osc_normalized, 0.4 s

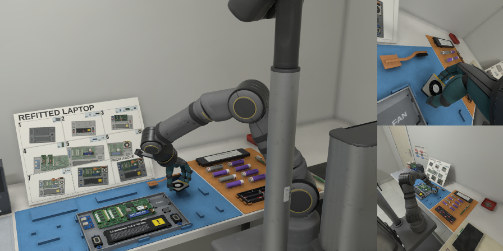R 404 174 47, 0 -1 -100, 37 -93 1, 48, tips 13 9 105, 18 70 105, 3 69 105. Base. Camera -607 621 637, 85 -41 -34, -44 -90 -2

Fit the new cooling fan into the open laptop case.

[-0.019, 0.156, 0.000, -0.004, 0.001, 0.663, 0.17, 0.000, 0.000, 0.000, 0.000, 0.000, 0.000, 0.000, 0.000, 0.000, 0.000, 0.000, 0.000]
